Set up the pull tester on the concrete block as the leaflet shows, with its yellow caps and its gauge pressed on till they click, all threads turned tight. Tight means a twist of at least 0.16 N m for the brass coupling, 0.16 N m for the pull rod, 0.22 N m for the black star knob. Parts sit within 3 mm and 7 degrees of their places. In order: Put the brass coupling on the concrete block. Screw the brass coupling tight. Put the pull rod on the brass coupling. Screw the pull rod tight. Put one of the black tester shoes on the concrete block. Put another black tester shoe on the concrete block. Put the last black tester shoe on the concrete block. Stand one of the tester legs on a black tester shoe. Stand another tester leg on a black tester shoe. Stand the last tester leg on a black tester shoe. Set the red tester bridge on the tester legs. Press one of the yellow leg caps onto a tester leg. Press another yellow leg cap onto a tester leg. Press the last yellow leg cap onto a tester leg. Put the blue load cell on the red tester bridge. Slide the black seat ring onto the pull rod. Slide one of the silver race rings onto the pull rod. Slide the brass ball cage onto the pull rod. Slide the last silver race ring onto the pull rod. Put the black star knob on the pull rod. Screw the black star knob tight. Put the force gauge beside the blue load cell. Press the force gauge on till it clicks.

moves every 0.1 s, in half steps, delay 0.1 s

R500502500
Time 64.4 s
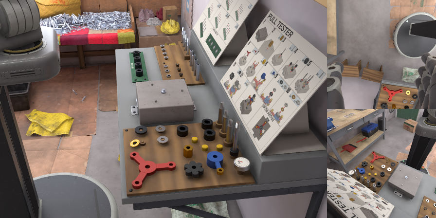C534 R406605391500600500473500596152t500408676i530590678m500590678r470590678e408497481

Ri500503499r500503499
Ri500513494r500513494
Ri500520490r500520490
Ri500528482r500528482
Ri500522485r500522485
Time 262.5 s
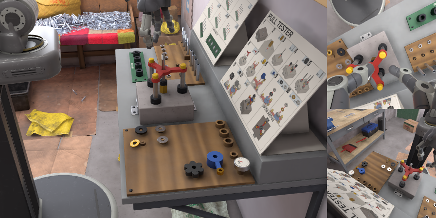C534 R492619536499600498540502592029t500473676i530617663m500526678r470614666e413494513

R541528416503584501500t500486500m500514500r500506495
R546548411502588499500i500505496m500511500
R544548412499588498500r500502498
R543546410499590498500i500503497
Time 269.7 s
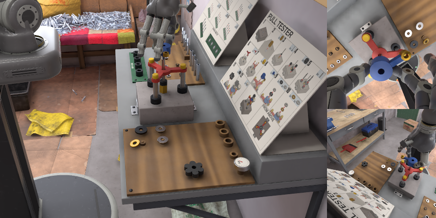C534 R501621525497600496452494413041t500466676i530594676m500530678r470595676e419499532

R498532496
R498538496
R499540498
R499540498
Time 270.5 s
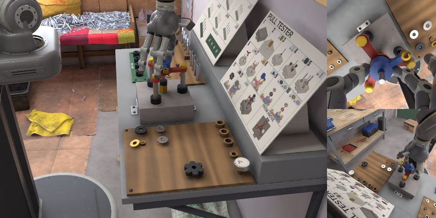C534 R501635525496600496452494413041t500466676i530594676m500530678r470595676e427504537

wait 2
R499502498t500512497m500483495
Rt500504499m500494498
Rt500499500m500501500
R498498496t500498500m500502500
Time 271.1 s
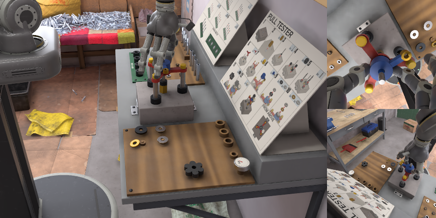C534 R501635525497600496452495413043t500466676i530594676m500532678r470595676e427504537

R498480496t500496500m500502500
R499460494t500496500m500503500
R507448479500504500500t500493500i500514493m500507500r500514493
R520450459500508500500t500499500i500517491m500502500r500520489
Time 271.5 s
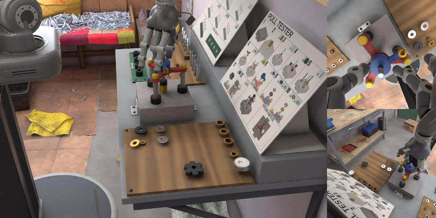C534 R501629524497600496451495413049t500462676i530594676m500534678r470595676e424502536

R532492438500512500500i500521488r500522486
R539536421502514499500i500515490r500515489
R539560416502516499500i500512491r500511491
R533564417502518499500t500501500i500509493r500507494
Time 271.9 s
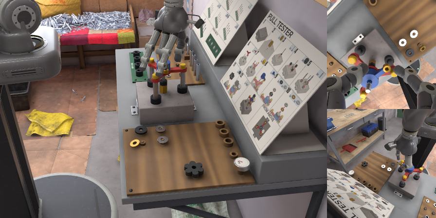C534 R509629510497600496443495418052t500461676i530616663m500536678r470619662e430504534

R513568421501518497500
R489574423501518497500i500504497
R462576436500520496500r500501499
R438572450500520496500
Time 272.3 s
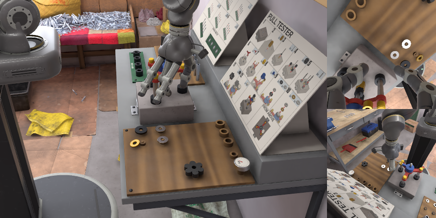C534 R510645493497600498432496427051t500461676i530624657m500536678r470624657e445512531

R421564465501518497500
R414560473501516497500
R413558478499516498500
R418554482499514498500
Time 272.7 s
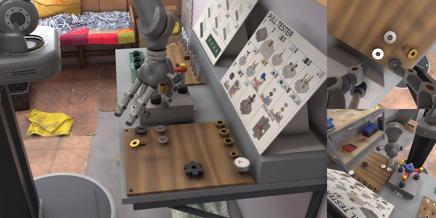C534 R493659486498600499423498437051t500461676i530625657m500536678r470624657e448513526

R442544486499510498500
R466534490500506500500
R485520496
R496508497
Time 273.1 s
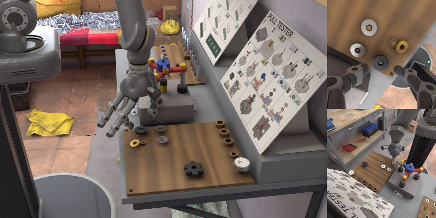C534 R482668484499600499418498442051t500461676i530625657m500536678r470624657e450513521

hold
hold
R499518498
R499534498
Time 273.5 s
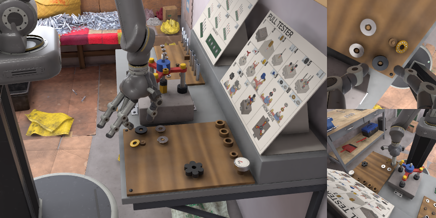C534 R482668484499600498419498442051t500461676i530625657m500536678r470624657e451514521

R501538497
R499530498t500504500m500495500
R497518499t500505500
Rt500505500m500495500
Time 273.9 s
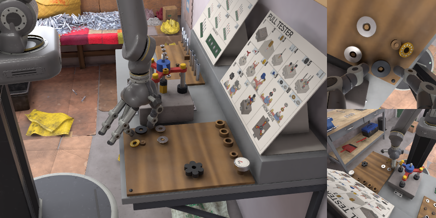C534 R482676484498600498418498442046t500464676i530625657m500533678r470624657e456518518

Rt500505500m500495500
R498502496t500505500m500495500
Rt500505500m500495500
R498502496500498500500t500501500m500497499
Rt500504499i500497502m500493498r500497503
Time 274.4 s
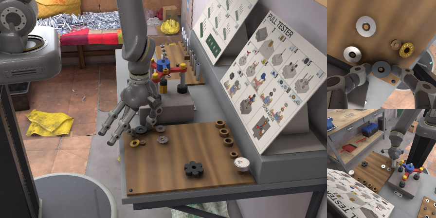C534 R482676484499600498419498442039t500468676i530625657m500529679r470624657e456518518

Rt500505498i500493506m500490497r500493506
Ri500493506r500493506
Rt500507498i500492506m500490497r500492506
R499498498i500492506r500492506
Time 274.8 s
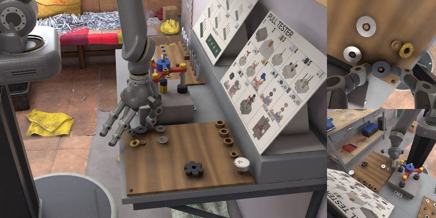C534 R482676484499600498419498441037t500468676i530619662m500528678r470618662e456518518

R499480498i500492506r500492506
R497458499i500492505r500492505
R497430499i500492505r500492505
R499406498i500492505r500492505
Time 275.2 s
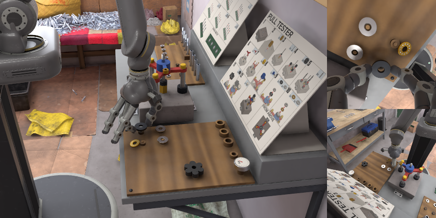C534 R482671484499600498419498441037t500468676i530610668m500528678r470610668e452515520

R501396497i500492505r500492505
R498394496i500493504r500492504
R499396498
R504396505501498502500r500495502
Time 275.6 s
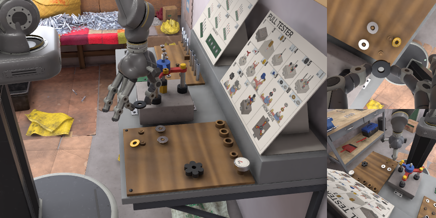C534 R482648484499600498419499441037t500468676i530601674m500528678r470601674e434503525

R516408528501490502500
R526424554501482502500
R536444574498478501500
R540458587498474501500i500498500r500498501
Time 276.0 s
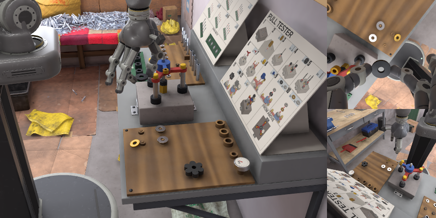C534 R485627491500600499424499435037t500468676i530599675m500528678r470596675e415496522

R543464593501472502500
R543464593503472501500
R540466587503472501500i500498501
R537472580502474499500
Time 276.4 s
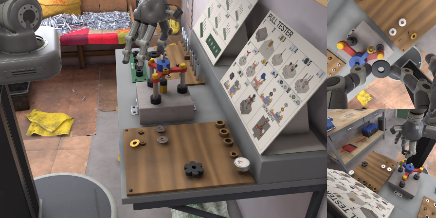C534 R495618511499600498438498421037t500468676i530596675m500528678r470595676e412495525

R524496555502482499500
R513518527502490499500
R505518506
R499506498
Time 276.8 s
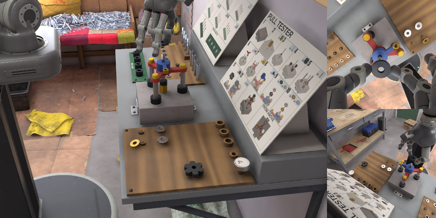C534 R501616525499600498451498413037t500468676i530595676m500528678r470595676e415497531

R496502497
hold
R499504498
R499520498
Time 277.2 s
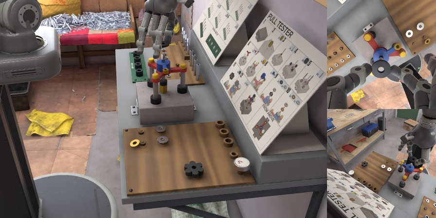C534 R501617525500600499451499413037t500468676i530595676m500528678r470595676e415498531

R498536496499500503500
R498536496
R498530496
R496528497
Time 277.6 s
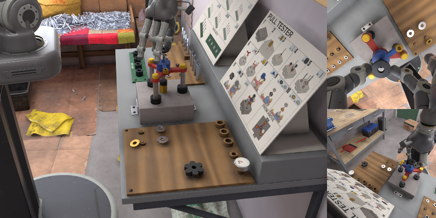C534 R501623525498600498451497413037t500468676i530595676m500528678r470595676e419500534

R498530496
R500530496
R499528498
R497516499
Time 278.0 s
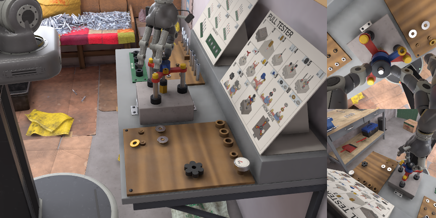C534 R501629525498600498451497413037t500468676i530595676m500528678r470595676e423502536

R498504496
hold
hold
R499502498t500505499m500493498
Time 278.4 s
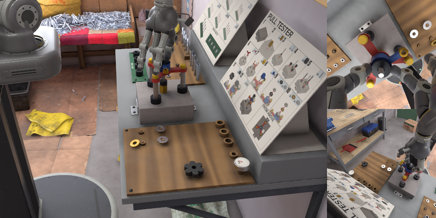C534 R501631525499600498451498413037t500468676i530595676m500528678r470595676e423502537

Rt500502500m500498500
Rt500499500m500501500
R498498496t500498500m500502500
R498482496t500496500m500503500
R502464495t500495500m500504500
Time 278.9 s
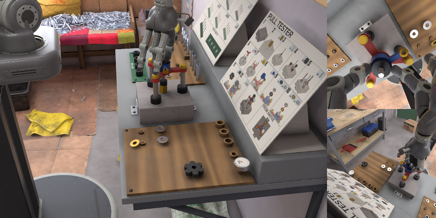C534 R500631525499600498451497413040t500467676i530595676m500530678r470595676e423502537

R508458480i500515492m500506500r500515492
R517468463500498500500t500501500i500520489m500501500r500517491
R529504441t500502500i500520488r500517490
R535544430500496500500t500502500i500516489r500516489
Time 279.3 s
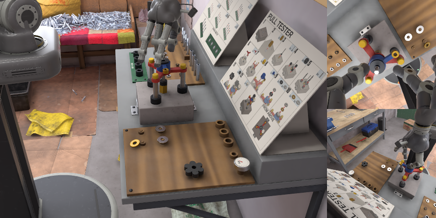C534 R504623519499600498451498413048t500463676i530610669m500534678r470608670e421500534

R536564427i500511491r500514490
R530566423502496499500i500508493r500511492
R517566421
R505568420501498497500i500505496r500502498
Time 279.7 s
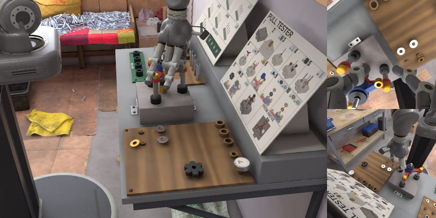C534 R511636503498600498454498411045t500465676i530620661m500533678r470623659e437507533

R493568421498496496500
R480566423499496498500
R468564424501496497500i500501499
R462564425
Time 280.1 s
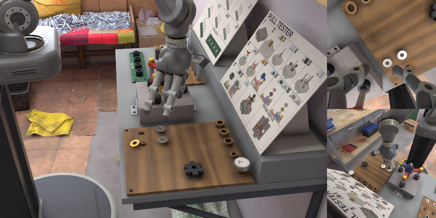C534 R509651486498600498456498410045t500465676i530625657m500533678r470624657e449514527

R460564431499498498500
R463562438
R476552460499498498500
R489540483
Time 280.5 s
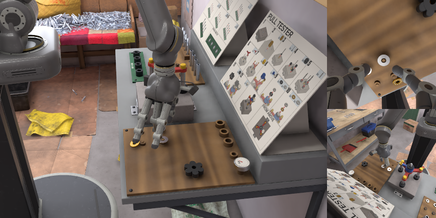C534 R501665472499600499458498409045t500465676i530625657m500533678r470625657e457518516

R496522495
hold
hold
hold
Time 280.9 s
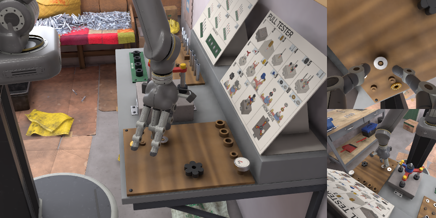C534 R500669471500600498459498409045t500465676i530625657m500533678r470625657e459521513

R500516496
R500532496
R501534497
R499528498t500504500m500495500
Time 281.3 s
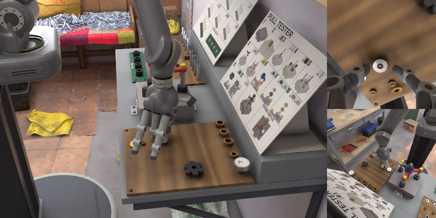C534 R500673471500600498459498409045t500465676i530625657m500533678r470625657e461523512

R497516499t500505500m500494500
Rt500505500
Rt500505500m500494500
Rt500505500m500494500
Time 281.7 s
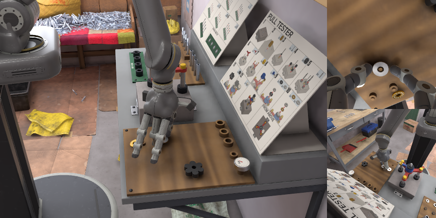C534 R500676471500600498459498409034t500470676i530625657m500527678r470625657e463525512

Rt500505500m500494500
Rt500502500m500497499
Rt500504498i500496503m500493497r500495504
R498504496500498500500i500493506m500492497r500493506
Rt500506498i500493506m500491497r500493506
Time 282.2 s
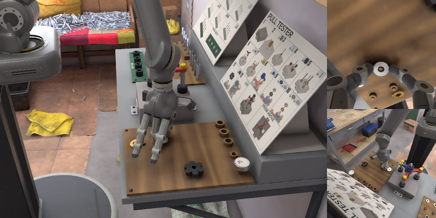C534 R500675471500600498459498409031t500471676i530624658m500525678r470624658e463525512

R499502498i500492506r500492506
R499498498i500492506r500492506
R499482498i500492506r500492506
R500458500i500492505r500492505
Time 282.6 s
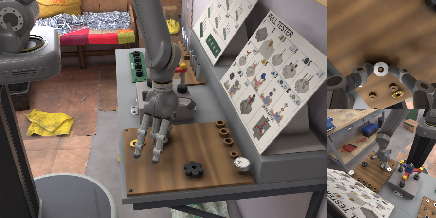C534 R500675471500600498459498409030t500471676i530614665m500524678r470614665e463525512

R503432507i500493504r500493504
R511414517
R523414538i500495503r500495503
R532422556501500502500i500494503r500495503
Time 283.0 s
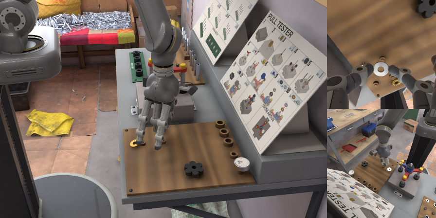C534 R502661473501600498459498409030t500471676i530606671m500524678r470605671e455517517

R537428567
R537432571
R529432573
R516432574
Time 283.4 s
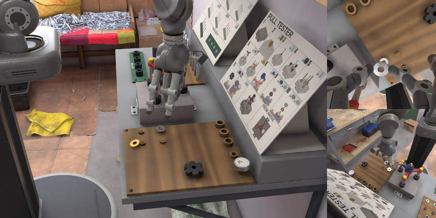C534 R510642490500600498459498409030t500471676i530600674m500524678r470601674e442509528

R502430577
R488430577
R476430574
R466432572501502502500
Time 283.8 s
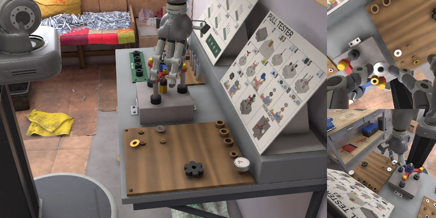C534 R510626507500600498459498409030t500471676i530600674m500524678r470601674e428502531

R463436569
R463444565
R473476544
R484506526
